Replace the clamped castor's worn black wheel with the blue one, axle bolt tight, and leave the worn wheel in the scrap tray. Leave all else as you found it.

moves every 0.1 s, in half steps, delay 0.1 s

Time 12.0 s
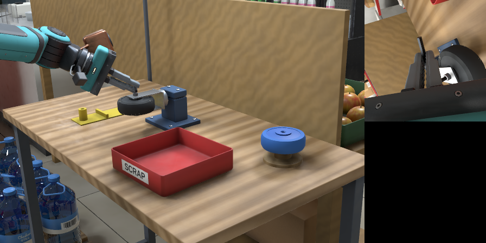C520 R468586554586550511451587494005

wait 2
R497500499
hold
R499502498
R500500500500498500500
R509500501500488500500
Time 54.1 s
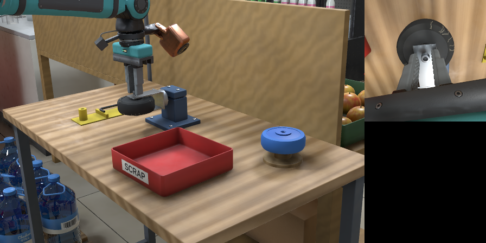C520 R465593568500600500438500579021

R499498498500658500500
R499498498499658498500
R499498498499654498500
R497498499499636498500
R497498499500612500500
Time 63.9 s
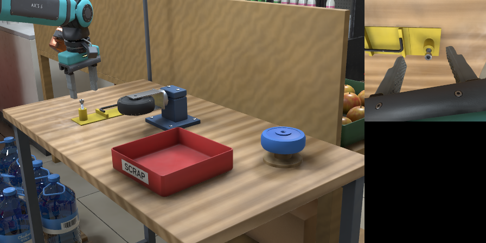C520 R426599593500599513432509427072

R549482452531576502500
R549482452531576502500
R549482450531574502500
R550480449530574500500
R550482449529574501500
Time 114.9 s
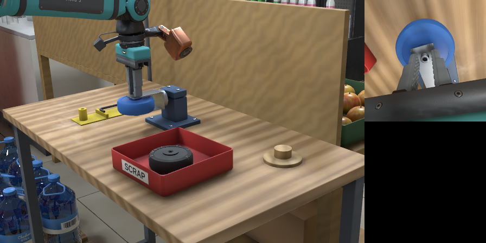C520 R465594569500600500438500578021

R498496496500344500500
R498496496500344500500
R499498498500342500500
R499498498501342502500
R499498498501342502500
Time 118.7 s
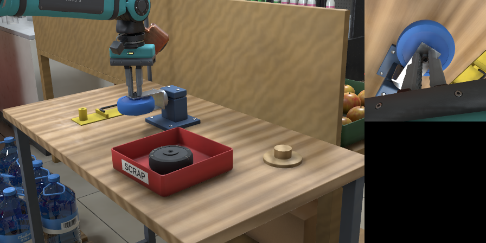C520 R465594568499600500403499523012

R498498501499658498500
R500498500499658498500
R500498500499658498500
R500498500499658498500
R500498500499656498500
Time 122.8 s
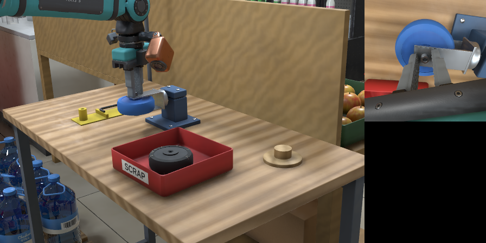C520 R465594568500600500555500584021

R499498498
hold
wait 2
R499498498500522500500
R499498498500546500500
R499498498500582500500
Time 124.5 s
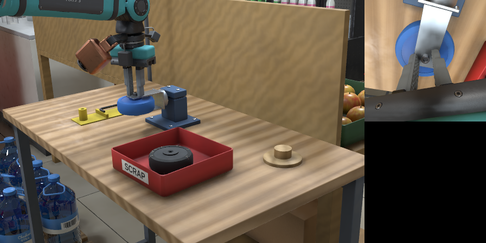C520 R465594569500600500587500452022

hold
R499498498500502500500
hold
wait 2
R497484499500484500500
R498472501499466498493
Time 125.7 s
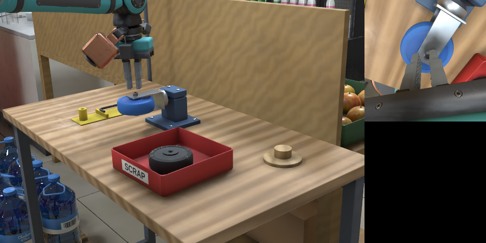C520 R464590571503600501599497486015

R478502548508374488500
R477502548508374488500
R476504547508372488500
R474502547508372488500
R474502547509372490500
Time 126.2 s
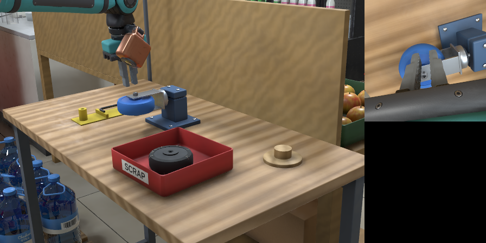C520 R460590580506599510577490563015

R474502547510374492500
R472502548511374495500
R470504547513374499500
R470502547512372502500
R469502545511372506500
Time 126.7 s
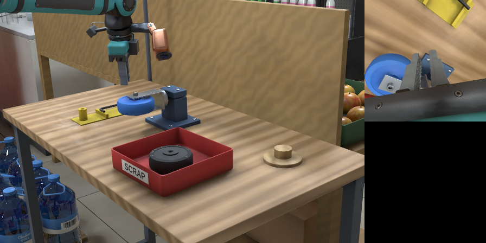C520 R455591589498598518504483598015

R468502543512372508500
R467502542512374508500
R468502539511374511500
R468502539511374511500
R470504538509372511500
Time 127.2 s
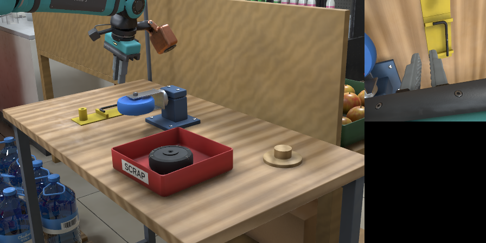C520 R450592598480597515431475568015

R472502537509372511500
R474502537506372510500
R475502534503374512500
R477502533498374512500
R477502533494374511500
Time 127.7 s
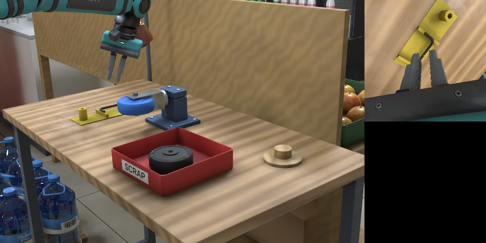C520 R445593606468595496405468493015

R481502534491374510500
R481502534489374509500
R484502535489374509500
R487502536488374507500
R487502538488374507500
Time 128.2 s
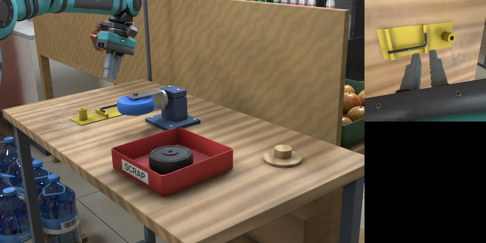C520 R441594612479592467443461428015

R488506535488378507500
R492510533490384506500
R496522528489396505500
R501534519491410504500
R506548508492426501500
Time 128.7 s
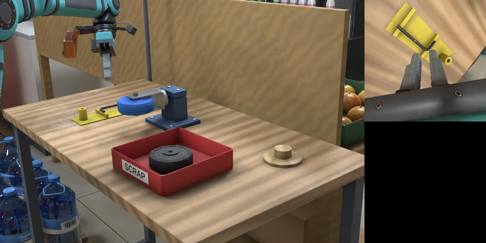C520 R440596619508589454511454412015

R508558499496440500500
R511562491497452499500
R511558489497462499500
R507546491497472499500
R504532494499482498500
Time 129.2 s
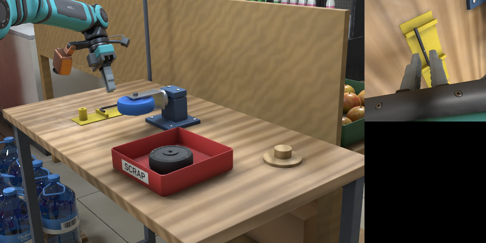C520 R441607620526587458545451426015

R502518495500490500500
hold
hold
hold
hold
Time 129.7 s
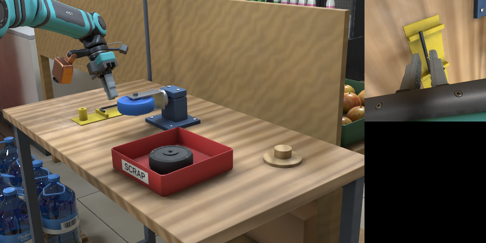C520 R442611619529587459551450430015

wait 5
R500500496
R503506492
R506516489
R507522486
R509526485
R507524486
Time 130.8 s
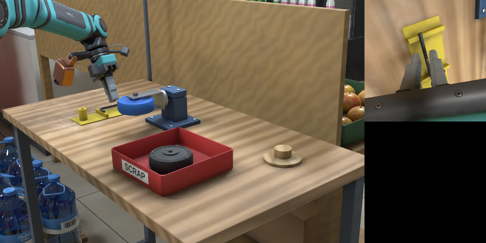C520 R443613618529587459551450430015

R506518489
R505512491
hold
R500502496502500499485
hold
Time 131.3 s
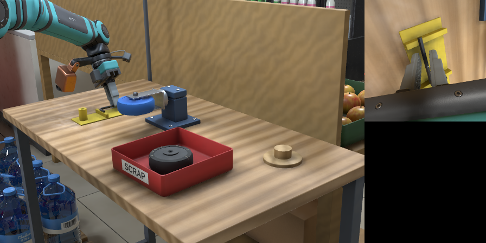C520 R445617616529587459551450430015

hold
hold
R499496498
R499486498501502497500
R499472498505506496500
R501452491514514492500
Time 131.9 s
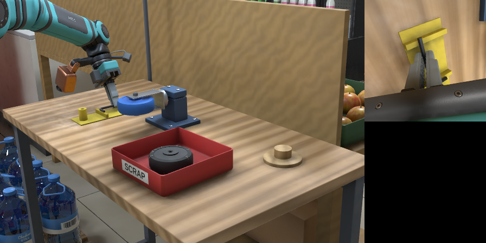C520 R445617616530587460551450430005

R503438481523522488500
R510432466534534484500
R514436451546542479500
R520442442550548475500
R521446435554552474500
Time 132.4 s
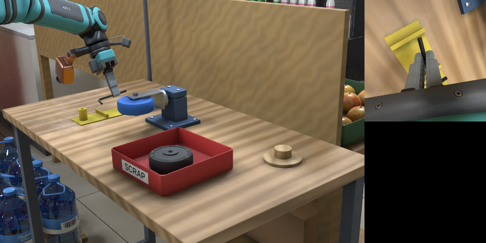C520 R446606612531590471532461414005

R521448435556554473500
R522448433556554473500
R524448432556554473500
R523446430556552473500
R523448430556552473500
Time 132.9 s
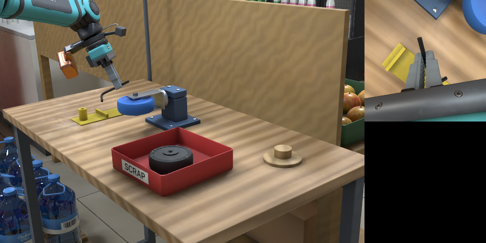C520 R451597600541591491493493400005

R524448427556554473500
R526452427556554473500
R525456425556554473500
R526460422555554471500
R527464418555554471500
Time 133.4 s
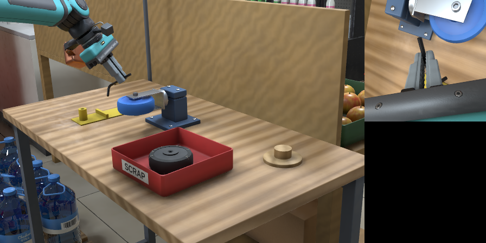C520 R456588586556583505461531413005

R528468415555554471500
R527472413556554473500
R527474413556554473500
R526474411556554473500
R527474413555552471500
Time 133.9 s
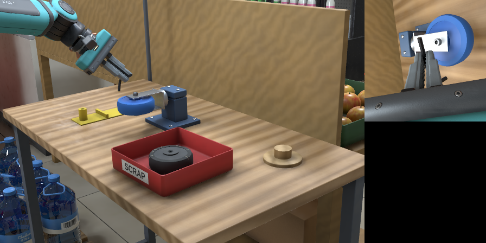C520 R461583570573568509445566449005

R525478414553550472500
R521486424546546475500
R516496439539538480500
R511508459529528486500
R505516476518518491500
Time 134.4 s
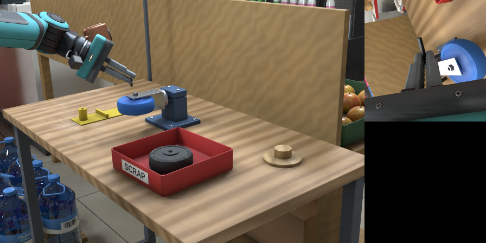C520 R466580556585553504448585490005

R501518487510512494500
R498514494
hold
hold
hold
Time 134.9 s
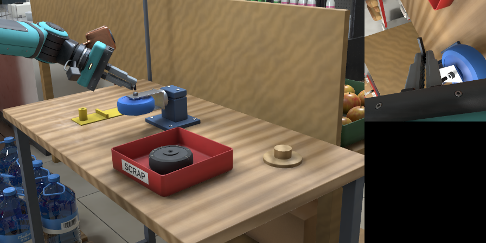C520 R467583554587550501450587499005

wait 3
R498498501
hold
hold
R500502500500494500500
R502506499501490502500
R502508499501490502500
R502508499
R500506500
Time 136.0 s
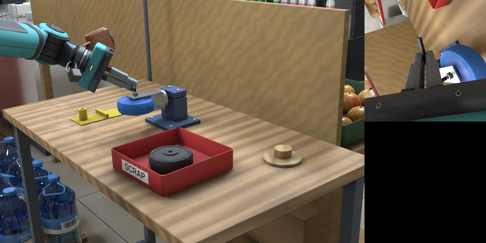C520 R467584554586550504450587497005

hold
R500502500
hold
R501500502
hold
hold
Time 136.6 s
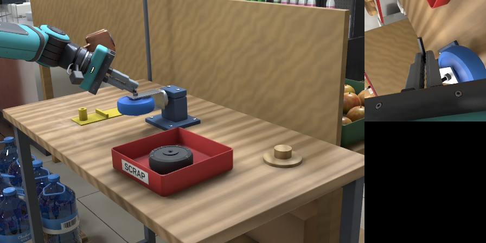C520 R467586554586550506450586496005

R498500501
hold
R497500499
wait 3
R497500499
hold
R498502501
hold
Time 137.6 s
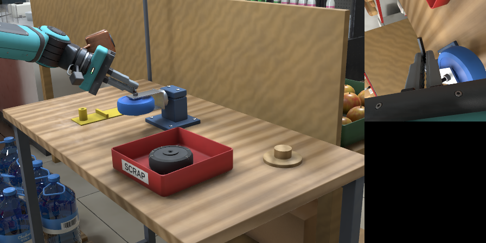C520 R467586554586550506450586496005

R496500500500506500500
R491500499502512499500
R485498500502524499500
R478498500500532500500
R475498502500538500500
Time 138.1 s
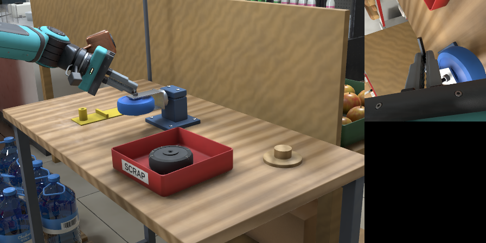C520 R467586554586550502450586499005

R474500504500542500500
R472500505502544499500
R471500508502542499500
R473500509501536502500
R478500509503530501500
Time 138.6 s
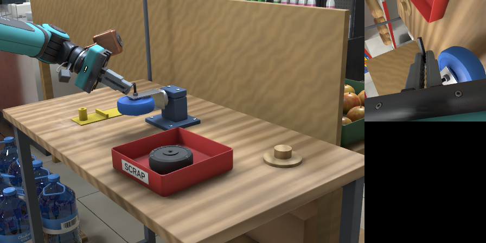C520 R463586554584549478452587512005

hold
R488498507
hold
hold
hold
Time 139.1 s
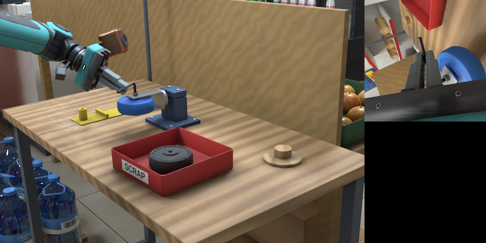C520 R461586554581549467454587518005

R490498506500502500500
R488498507500504500500
R486498508500506500500
R487498510
hold
R489498509503502501500
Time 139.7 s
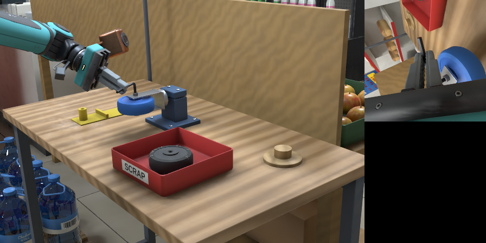C520 R460586554580549465455587519005

hold
hold
hold
R487498510501502502500
R486498512500504500500
R484498513500506500500
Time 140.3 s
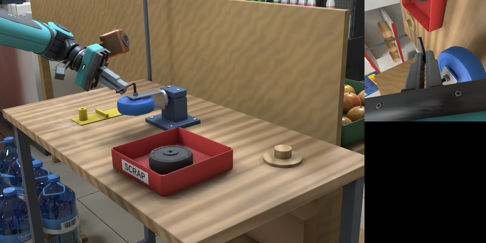C520 R460586554580548464456587519005

R482498514
R482498514503504501500
hold
hold
hold
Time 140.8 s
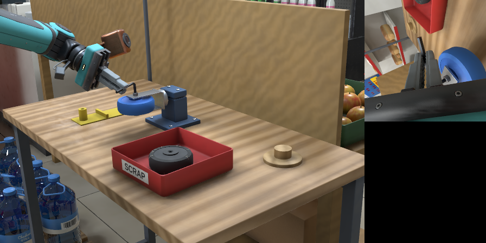C520 R460586555579547460457588520005

R489498511503496501500
R492498507503492501500
R498498505503488501500
R501498502501484502500
R504498500501484502500
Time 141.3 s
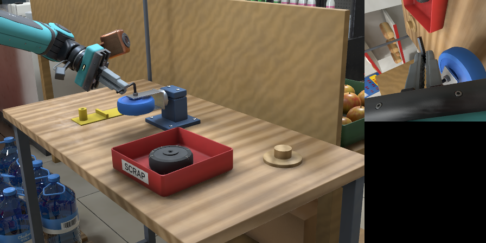C520 R460586554580547463456588518005

R506496498501484502500
R504494498
R502492499
R500488500
R500486500
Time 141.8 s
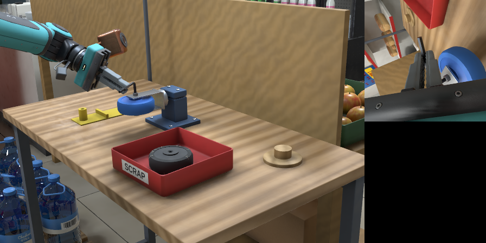C520 R461586554582548469454588515005

R500480500500498500500
R498476501497494503500
R496470510489486509500
R493468525480476515500
R489476548468462522500
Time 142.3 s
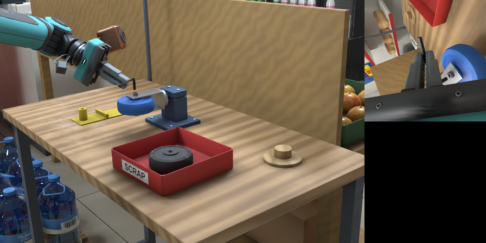C520 R461582555582550471451587510005

R485488569458450530500
R480498584450442536500
R478504589446438537500
R475506592447436539500
R474508590447434539500
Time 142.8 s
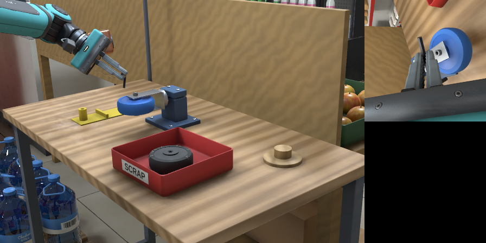C520 R459581569579559482438572468005

R474510590445434540500
R475516586445434540500
R476522583445436540500
R476530579445436540500
R477536576445436540500
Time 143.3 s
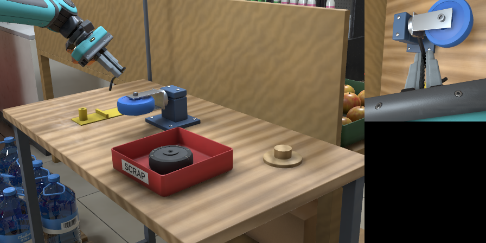C520 R454584586567573489448536422005

R476544573445434540500
R477548570445434540500
R476552568445436540500
R478552567445436540500
R477554566445436540500
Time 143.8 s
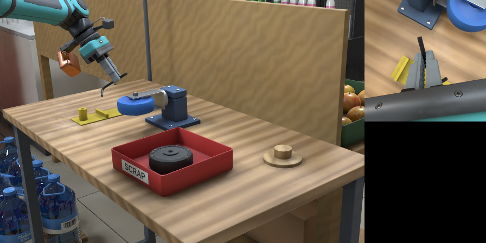C520 R450593600551584485483493402005

R477552566445436540500
R478554563444436538500
R479554558448440536500
R483554553451444533500
R485556538462454529500
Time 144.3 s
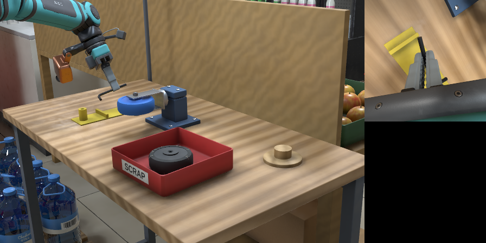C520 R446604612538588473529460413005

R490554523470466521500
R493546509482478514500
R496534502488488507500
R497518499495494504500
hold
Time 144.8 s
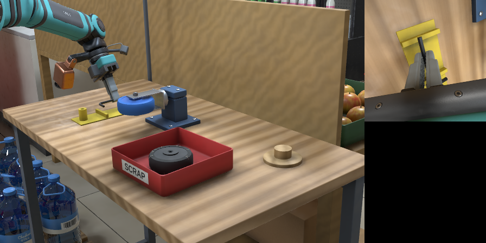C520 R445613616533587465550452428005

hold
R499500498
hold
R499498498
hold
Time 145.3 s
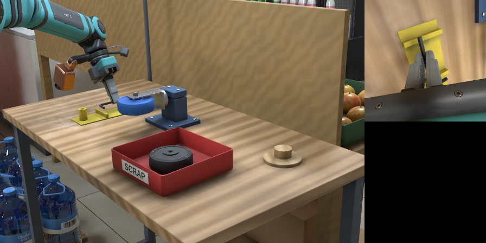C520 R445614617533587464551452429005

R499500498
R497502499497498499500
R497508499
R497512499
R497512497497500499500
R498510496
hold
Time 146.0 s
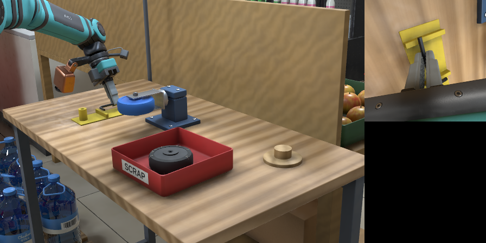C520 R445616617534587463551450430005

R499500498
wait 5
R498496496
hold
hold
R499496498500498500510
R499496498500498500509
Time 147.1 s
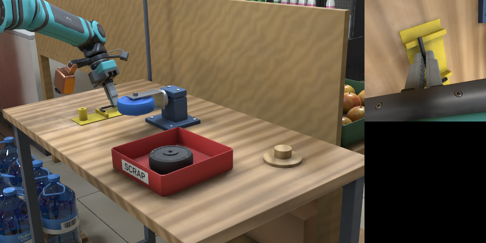C520 R445617616534586463551450430005

hold
hold
R496494500
R493484503
R489464509
R485438515
